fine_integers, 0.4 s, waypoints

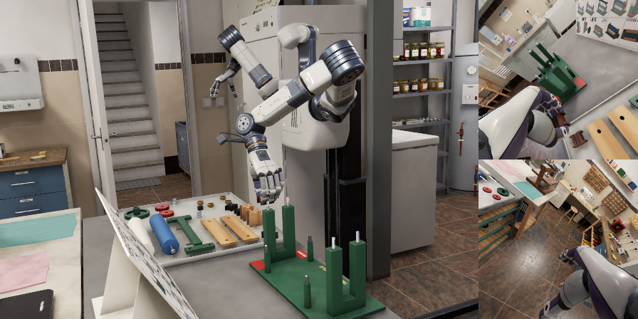R 194 -596 379, 0 0 -100, 100 0 0, 96, tips 15 -12 123, 21 106 124, 4 106 125, -13 107 122, -28 104 102. L 446 408 141, 0 -1 -100, -3 -100 1, 23, tips 16 -27 124, 21 -65 126, 4 -65 125, -13 -63 122, -27 -61 109. Base. Camera 914 1488 501, -34 -92 -20, -93 36 -6
19351,-59567,37943,22208,22212,9,9600,1493,-1204,12306,2112,10565,12424,394,10632,12532,-1255,10668,12163,-2811,10437,10222,44647,40824,14069,31302,-437,-51,2334,1625,-2650,12428,2143,-6503,12572,394,-6465,12505,-1283,-6339,12218,-2714,-6086,10893,0,0,0

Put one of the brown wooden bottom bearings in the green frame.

19332,-59574,37940,22209,22213,-8,9600,1492,-1200,12307,2112,10562,12425,393,10631,12533,-1256,10666,12164,-2811,10436,10223,47449,54509,21383,31415,-581,-37,891,1689,-4942,11705,2062,-5178,12181,418,-5975,12331,-1204,-5942,12122,-2709,-6083,10895,-10,1,1
